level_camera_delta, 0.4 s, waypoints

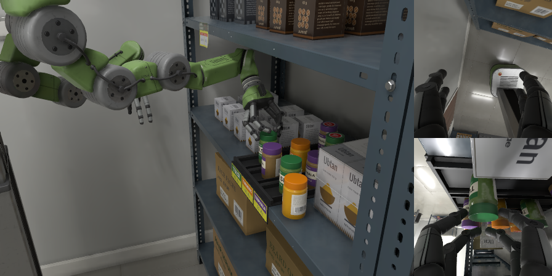R 171 394 968, 24 72 -65, 93 0 35, 54, tips 19 -35 146, 18 36 147, -18 11 141, -18 -11 141. L -294 459 1361, 0 100 0, 49 0 -87, 126, tips 18 74 147, 18 -74 147, -18 -74 147, -18 74 147. Base. Camera 496, -2 39 92, 100 4 0

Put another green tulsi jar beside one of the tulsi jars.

R520465357493448495509t500495500i500504500m500528506r500472506 L500500500 B500500500
